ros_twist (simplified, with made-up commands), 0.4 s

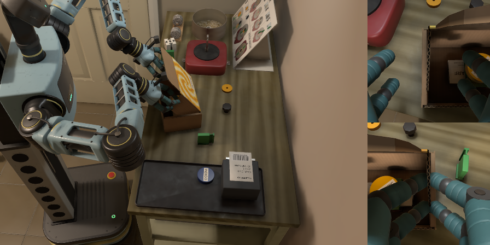R 468 -74 156, 72 1 -70, 2 -100 0, 0, tips 18 -6 130, 19 6 131, -19 7 131, -19 -5 131. L 469 122 153, 72 -1 -69, -1 -100 0, 71, tips 19 43 131, 19 -44 131, -19 -43 131, -19 43 131. Base. Camera 361 -872 1040, 11 62 -78, 98 -18 0

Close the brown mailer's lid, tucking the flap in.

right_twist: {linear: {x: 0.000, y: 0.000, z: 0.000}, angular: {x: 0.00, y: 0.00, z: 0.00}}
right_gripper: {position: 0.000}
right_thumb: {thumb_x: 0.000, thumb_y: 0.000, thumb_z: 0.000}
right_index: {index_x: 0.000, index_y: 0.000, index_z: 0.000}
right_middle: {middle_x: 0.000, middle_y: 0.000, middle_z: 0.000}
right_ring: {ring_x: 0.000, ring_y: 0.000, ring_z: 0.000}
left_twist: {linear: {x: -0.050, y: 0.005, z: 0.061}, angular: {x: -0.02, y: 0.01, z: 0.00}}
left_gripper: {position: 0.072}
left_thumb: {thumb_x: 0.000, thumb_y: 0.000, thumb_z: 0.000}
left_index: {index_x: 0.000, index_y: 0.000, index_z: 0.000}
left_middle: {middle_x: 0.000, middle_y: 0.000, middle_z: 0.000}
left_ring: {ring_x: 0.000, ring_y: 0.000, ring_z: 0.000}
cmd_vel: {linear: {x: 0.000, y: 0.000}, angular: {z: 0.000}}
